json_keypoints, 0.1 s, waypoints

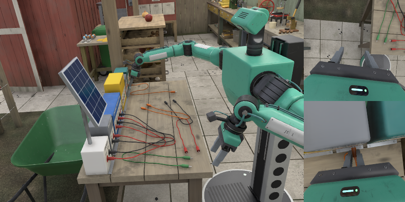R 662 -640 908, 40 -6 -91, -14 -99 0, 13. L 396 448 1034, 41 -10 -91, -25 -97 0, 66. Base. Camera 660 1137 1610, -8 -90 -44, -99 12 -8
{"right": {"points": [614.1, -633.2, 1017.5, 664.6, -623.9, 907.8, 660.1, -656.8, 908.0]}, "left": {"points": [346.5, 460.7, 1142.9, 385.1, 406.4, 1034.2, 406.7, 490.0, 1034.3]}, "base": [0.0, 0.0, 0.000]}

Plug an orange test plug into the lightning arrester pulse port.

{"right": {"points": [621.2, -634.6, 1016.5, 672.1, -631.6, 907.3, 669.6, -651.7, 907.5]}, "left": {"points": [347.6, 460.9, 1142.5, 386.4, 406.5, 1033.9, 407.1, 490.2, 1033.6]}, "base": [0.0, 0.3, 0.001]}
